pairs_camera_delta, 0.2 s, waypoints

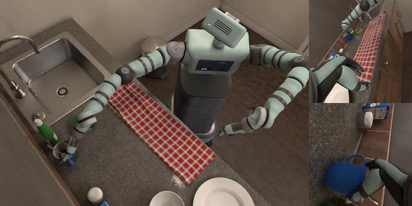R -415 222 1120, -75 37 55, 4 86 -51, 71, tips 12 -5 104, 17 79 106, 3 79 106. L 328 147 1128, -3 52 86, 99 -9 9, 29, tips 13 -19 105, 18 -60 105, 4 -60 105. Camera 1159, 2 -51 -86

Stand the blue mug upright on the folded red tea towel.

R: position x=+0 y=+1 z=+0 rotation rx=+0.0 ry=-0.1 rz=+0.0 grip=-15 thumb thumb_x=+3 thumb_y=+43 thumb_z=-2 index index_x=+0 index_y=-34 index_z=-5 middle middle_x=+1 middle_y=-21 middle_z=-4 | L: position x=+0 y=+0 z=+0 grip=+1 thumb thumb_x=+0 thumb_y=+1 thumb_z=+0 index index_x=+0 index_y=+1 index_z=+0
